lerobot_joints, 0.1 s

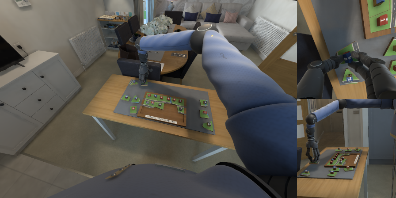R joints 94 7 -112 64 -72 12 0, 926 24 94, 0 0 -100, -85 53 -1, 14, tips 0 -18 176, 15 21 178, -15 15 177. Torso joints 764. Base. Camera 136 -3 754, 63 -1 -77, -2 -100 0
{"j1.pos": 94.1, "j2.pos": 7.3, "j3.pos": -112.1, "j4.pos": 64.3, "j5.pos": -72.1, "j6.pos": 12.2, "j7.pos": 0.1, "grip.pos": 9, "thumb_x.pos": 0.0, "thumb_y.pos": -18.4, "thumb_z.pos": 176.2, "index_x.pos": 15.2, "index_y.pos": 20.6, "index_z.pos": 178.3, "middle_x.pos": -15.2, "middle_y.pos": 14.9, "middle_z.pos": 177.1, "t1.pos": 763.6, "forward.pos": 0.0, "left.pos": 0.0, "turn_left.pos": 0.0}

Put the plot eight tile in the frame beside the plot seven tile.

{"j1.pos": 96.2, "j2.pos": 13.6, "j3.pos": -113.5, "j4.pos": 76.4, "j5.pos": -70.1, "j6.pos": 10.7, "j7.pos": 6.2, "grip.pos": 7, "thumb_x.pos": 0.0, "thumb_y.pos": -16.8, "thumb_z.pos": 175.3, "index_x.pos": 15.2, "index_y.pos": 16.0, "index_z.pos": 177.0, "middle_x.pos": -15.2, "middle_y.pos": 15.9, "middle_z.pos": 177.1, "t1.pos": 762.8, "forward.pos": 0.0, "left.pos": 0.1, "turn_left.pos": 0.0}
